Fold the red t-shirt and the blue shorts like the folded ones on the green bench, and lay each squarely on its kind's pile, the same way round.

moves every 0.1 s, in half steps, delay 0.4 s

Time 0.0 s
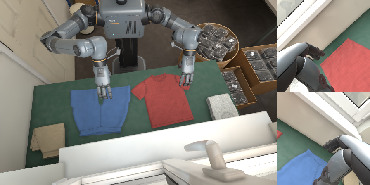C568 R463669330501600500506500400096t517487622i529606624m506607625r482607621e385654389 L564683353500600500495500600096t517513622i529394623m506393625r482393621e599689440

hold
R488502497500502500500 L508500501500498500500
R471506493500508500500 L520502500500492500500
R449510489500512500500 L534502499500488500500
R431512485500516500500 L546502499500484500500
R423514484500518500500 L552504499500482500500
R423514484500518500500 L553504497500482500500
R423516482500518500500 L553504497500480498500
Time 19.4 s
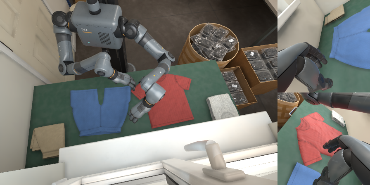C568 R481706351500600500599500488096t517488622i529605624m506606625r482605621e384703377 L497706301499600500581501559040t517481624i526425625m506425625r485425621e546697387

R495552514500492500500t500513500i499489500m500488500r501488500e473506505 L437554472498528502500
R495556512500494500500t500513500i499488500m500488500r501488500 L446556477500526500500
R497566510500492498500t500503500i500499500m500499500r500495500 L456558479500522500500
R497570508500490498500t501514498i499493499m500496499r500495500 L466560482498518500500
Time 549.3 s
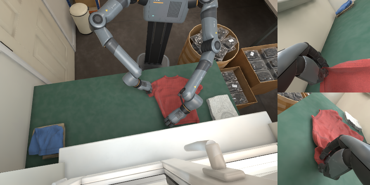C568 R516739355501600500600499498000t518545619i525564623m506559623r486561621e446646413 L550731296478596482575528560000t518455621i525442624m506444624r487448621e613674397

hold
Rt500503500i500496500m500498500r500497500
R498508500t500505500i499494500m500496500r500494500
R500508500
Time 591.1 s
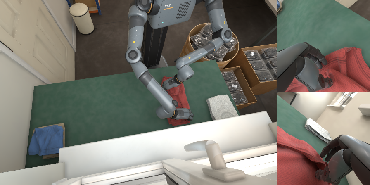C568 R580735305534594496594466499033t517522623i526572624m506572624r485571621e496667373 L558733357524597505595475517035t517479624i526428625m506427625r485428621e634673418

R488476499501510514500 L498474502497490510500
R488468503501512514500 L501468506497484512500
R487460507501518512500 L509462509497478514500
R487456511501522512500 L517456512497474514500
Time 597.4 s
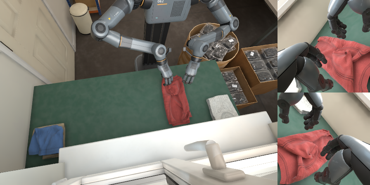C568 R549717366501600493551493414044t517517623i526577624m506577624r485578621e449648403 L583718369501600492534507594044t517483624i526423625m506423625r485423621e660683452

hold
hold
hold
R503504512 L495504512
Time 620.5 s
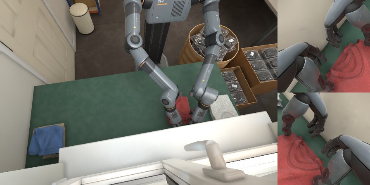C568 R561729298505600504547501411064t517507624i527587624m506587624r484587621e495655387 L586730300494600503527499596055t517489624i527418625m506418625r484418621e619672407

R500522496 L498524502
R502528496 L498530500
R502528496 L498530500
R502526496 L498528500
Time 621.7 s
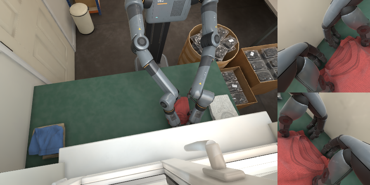C568 R561738297505600504546501411065t517506623i527587624m506587624r484587621e505662389 L586738300494600503527499596055t517489624i527418625m506418625r484418621e613672407

Lt500499500
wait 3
L502514498502500500500
R500512498500500500500t499503500 L502514498506500499500
R500514498502500500500t499503501 L500516498506500497500
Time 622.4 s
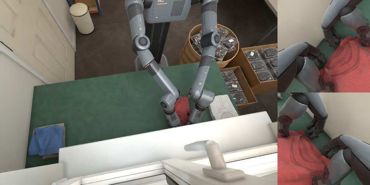C568 R561738297504600505546502411065t517506623i527587624m506587624r484587621e505662389 L585739300494600503527499596055t517489623i527418625m506418625r484418621e613672407

R500514498502498500500 L500516498508500499500
L502514498506500499500
R498512496500500500500
Rt500502500
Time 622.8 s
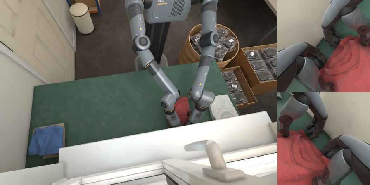C568 R561738297504600506546503411065t517506623i527587624m506587624r484587621e507662390 L585739300496600507528495596055t517489623i527418625m506418625r484418621e609670405

R500514498 Lt501500501m500499500
L502514498
hold
hold
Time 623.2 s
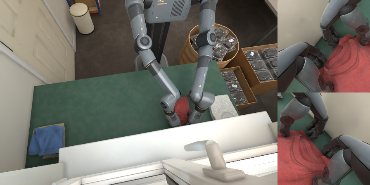C568 R561738297504600507547504412064t517506624i527587624m506587624r484587621e509662390 L586739300497600509528492596054t517488623i527418625m506418624r484418621e603666403

Lt500501500
hold
Rt500506500i499493500m500494500r500495500 Lt500495500i499506500m500505500r500506500
Rt500511500i499488500m500489500r501489500 L502514500t500490500i499511500m500511500r501511500
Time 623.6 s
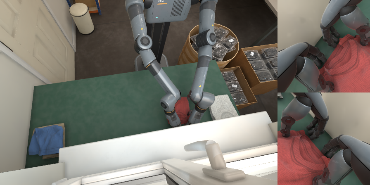C568 R561738297504600507547504412064t516506624i527587624m506587624r484587621e509662390 L586739300497600509528492596054t517488624i527418625m506417624r484418621e602666403

R498512498t500512500i499488500m500488500r501488500 Lt500489500i499511500m500512500r501511500
Rt500502500i500500501m500500501r501494500 Lt501492499i500503499m500501499r500504500
R500514496t501517499i500494500m500498500r500496500 Lt502476496i499510498m500503499r500503500
Rt502531494i499486497m500494498r500497500 L500516496t503463489i499517495m500507497r500503500
Rt504542490i498479495m500489497 Lt504461487i499518495m500510497
Rt504540488i499482494m500488497r500495500 Lt504470489i499513496m500510498r500505500
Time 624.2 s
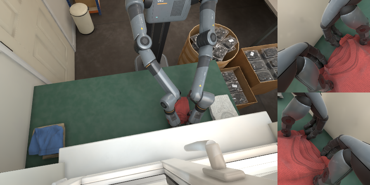C568 R561738297503600507547504412051t516509624i526576625m506577624r485576621e508662390 L586739300497599510527492596040t517485624i526428625m506428624r485429621e604666403

R501514494t503526492i499488497m500490499r501492500 Lt501492498i500505499m500506500r501506500
R500510498t501508498i499494499m500493500r501490500 L500508500t500500501i500503500m500503501r500505500
R500510502t500501501i500497501m500496501r501492500 L504510504t500504503i500502501m500501501r500505500
Rt499497502i500498501r501493500 L504512502t500507503i500501501r500505500
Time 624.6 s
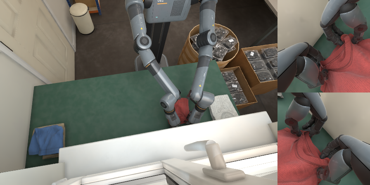C568 R561739297504600507547504412008t518540618i525559621m506568622r485572621e507662390 L586740300497600509528492596001t518456617i525441621m506435621r486433621e604667404

Rt499495503i500499501 Lt499508504i500500501m500501501
Rt499494503m500497500r500496499 L504514504t499509504r500503500
Rt499493503i500500501m500498500 Lt499510504i500499501
Rt499492503r500498500
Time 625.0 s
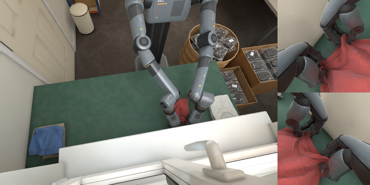C568 R561739297504600506547503412005t518540619i525559623m506564624r486562621e507662390 L586740300496600508528493596001t518456619i525440623m506437623r486439621e606668404

Rt499491503m500498500r500498500 Lt499511504r500501500
Lm500501501
R496516504 L502516504i500499500r500501500
Rr500499500 Lr500501500
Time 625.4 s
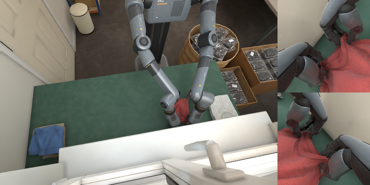C568 R561738297504600506547503412007t518539620i525560624m506564625r487557621e507662390 L586740300496600508528493596003t518458620i525440624m506437624r486442621e606669404

hold
Rt499491503i500501500 L504516504r500501500
hold
hold
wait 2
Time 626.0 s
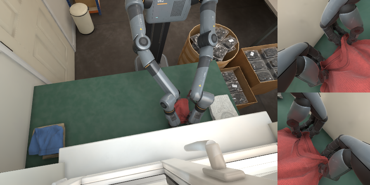C568 R561738297504600505547503412007t518539620i525560624m506564625r487556621e506662390 L586740300496600508528493596004t518458620i525439624m506438624r487443621e606668404

hold
hold
hold
hold
hold
Rt498490503
hold
hold
R498516504
hold
hold
hold
hold
hold
Lt499510503
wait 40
Rt499493502i500498500m500497499 Lt499507502i500502500m500501500
Rt500504499i499492498m500494498 Lt500497499i499507498m500504499
R498514504t501516494i499486495m500491497 Lt502485493i499514495m500508497
Rt503525488i498481491m500488495r500499500 L504514504t503477488i499518492m500511496
R498514502 Lr500501500
Rt503524488i498481492m500489496r500498500 Lt503478489i499518493m500508497
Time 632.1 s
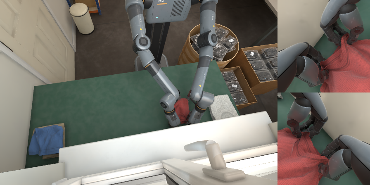C568 R561738297504600506547503412005t518539620i525559624m506563624r487556621e506662390 L586740300496600508528493596002t518458620i525441624m506438624r487444621e606668404

Rt503524488m500488496
R500512500i498480492r500498500 Lt504478489i498519492m500508497r500501500
Rt503525487i498479491m500488495r500498500 Li498520492m500509497r500502500
R498512502t503526487i498479491m500487495r500498500 Lt504477488
Ri498479491r500498500
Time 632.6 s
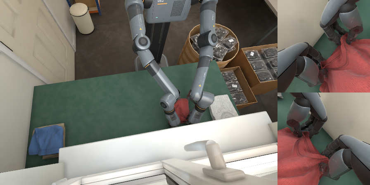C568 R561738297504600506547503412001t518541620i525558624m506560624r487554621e506662390 L586740300496600508528493596000t517455619i525441624m506442623r487445621e606668404

L504514502t504476488i498521491m500509496r500501500
Rt504527486i498478490m500487494 L502514502r500501500
Rr500499500 Lm500510496
Lt504475487r500501500
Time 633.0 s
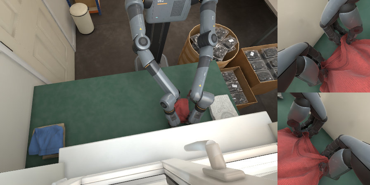C568 R561738297504600506547503412001t518541620i524558625m506559625r487552621e505662389 L586740300496600508528493596000t517456620i525442624m506443624r487446621e606668404

R496508500 L504508502
R496500500 L506498503500500502500i498522491r500501500
R496490502 L506488503498500504500i498523490m500511495
R494480501 L506476503496500504500t504475486r500501500
R496474504 L504470504494498501500t504474486
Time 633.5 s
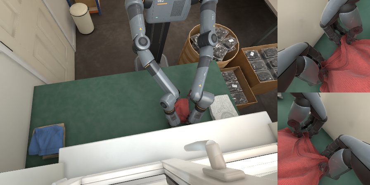C568 R561738297504600506547503412001t518541621i524558625m506559625r487551621e505661389 L586740300496600508528493596000t517455620i525441625m506443624r487447621e607669405

R495472506496500500500i498477490 L501468506494498499500
R497472508 L501470508496500500500
R497472510496500500500t504528486r500499500 L501470510496500500500
R499472512496500500500m500488495 L503474514
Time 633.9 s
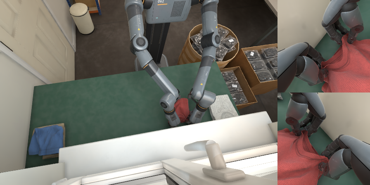C568 R560735297504600506547504412000t518541621i524558625m506558625r487551621e500659388 L586736300494600506528496596000t517456620i525442625m506444624r487448621e616673407

R499474514m500487494 L501474514498500500500
R497478512498500500500t504529485i498477489r500499500 L501478512496500500500r500501500
R497484510i498476489 L501486508
L499494506
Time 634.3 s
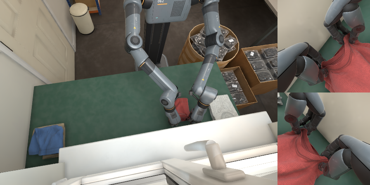C568 R560729299504600503547501412000t518541621i524557625m506558625r487551621e492655387 L586730302495600502527499596000t517455620i525441625m506444624r487449621e623675410

hold
hold
Rm500487494
R500500502 L500500500
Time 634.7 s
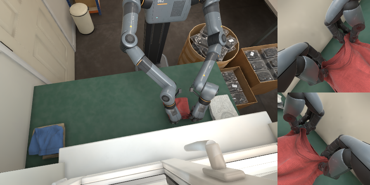C568 R560724301504600501547499412000t518541621i524557625m506558625r487550621e487654387 L587726305495600501527501596000t517455620i525441625m506444624r487449621e626676412

R498500502
Rt504530485r500499500
hold
hold
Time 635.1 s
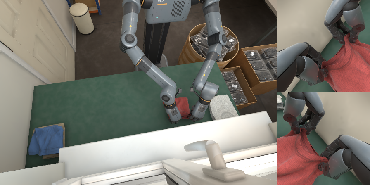C568 R560725301504600502547499412000t518541621i524557625m506558625r487550621e487654387 L587726305495600501527501596000t517455620i525441625m506444624r487450621e626676412

Rm500486493
Rt504530484
hold
Ri498475488
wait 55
R500490504498500500500 L498490502
R499480506 L497480506498500500500
R499472510498500498500e480480498 L497470510
R499466514496502498500 L499468514498500500500
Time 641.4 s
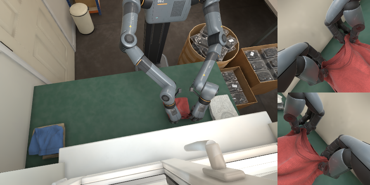C568 R559725301504600502547499412000t518541622i524558625m506558626r487549621e487654387 L587726305495600501527501596000t517455620i525441625m506444624r487450621e626676412

R498464518 L496466516496502502500
R498466518498500500500 L498466518
R500466518498500500500 L498466518498500500500
R500468520498500500500 L498466518496500500500
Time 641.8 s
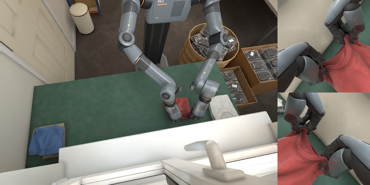C568 R559719303505600499546497411000t518541622i524558625m506558626r487549621e483650387 L586720306495600499527502596000t517455620i525441625m506444624r487450621e629676413

R498468520498500500500 L496468520
R498468522498500498500 L496470522498500500500
R498470524496500500500 L498470522
R497474526 L497472526498500500500e521496512
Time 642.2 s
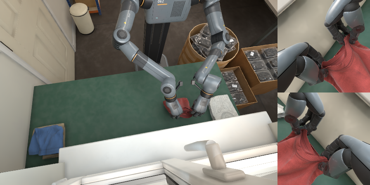C568 R559712307505600497546495411000t518541622i524558625m506558626r487549621e477647388 L585712310495600496528505596000t517455620i525441625m506444624r487450621e634677416

R497474528498500500500 L497472528498500500500
R497472528 L497474528498500500500
R497472528498500500500 L497472526498500500500
R497470526 L497472526498500500500
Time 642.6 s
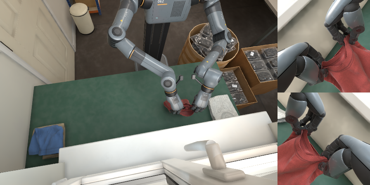C568 R559705312506600495546493412000t518541622i524558625m506558626r487549621e472644389 L585706315495600494528507596000t517455620i525441625m506444624r487450621e638677418

R497472526498500500500 L497472528498500500500
R499472526 L499470526
R500470524e485480507 L498468524498500500500e508498503
R498468522498500500500e485478507 L498470522e514494505
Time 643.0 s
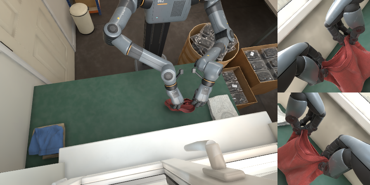C568 R558699318506600493546491412000t518541622i524558625m506558626r487549621e467641391 L584700321495600492528509596000t517455620i525441625m506444624r487450621e641677421

R496468518 L498470520
R499468514 L499468514500500500500
R499474510 L499472508
R499480506 L499480506
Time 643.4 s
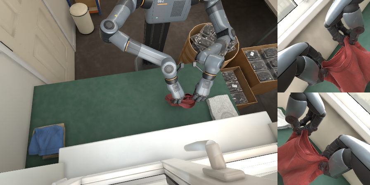C568 R557692323506599491546490412000t518541622i524558625m506558626r487549621e463638392 L584693326495599491527510596000t517455620i525441625m506444624r487450621e644676423

L500490502
L500496500
hold
hold
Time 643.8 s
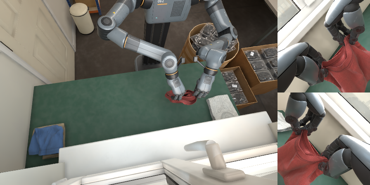C568 R557686326506599491546489412000t518541622i524558625m506558626r487549621e462635393 L583688329495599491527510596000t517455620i525441625m506444624r487450621e645675422

hold
hold
hold
hold
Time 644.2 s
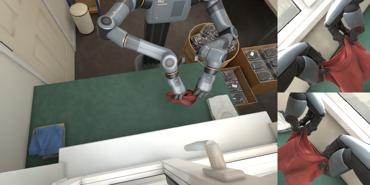C568 R557686325506599491546490412000t518541622i524558625m506558626r487549621e462635393 L583687329496599491527510596000t517455620i525441625m506444624r487450621e645674422

hold
hold
hold
hold
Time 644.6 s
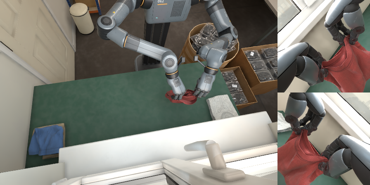C568 R557686325506599491546490412000t518541622i524558625m506558626r487549621e462635393 L583687329496599491528510596000t517455620i525441625m506444624r487450621e645674422

hold
hold
hold
hold
